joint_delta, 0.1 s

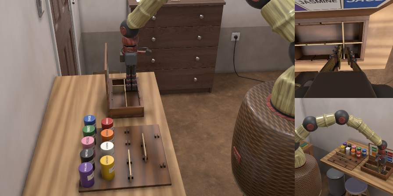R joints 49 51 22 64 0 43 -46, 506 -538 50, 0 0 -100, -4 -100 0, 16. Torso joints 355. Base. Camera 623 752 809, -12 -83 -54, -99 15 0

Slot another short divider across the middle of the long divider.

R500490499505500506500500 B500500500
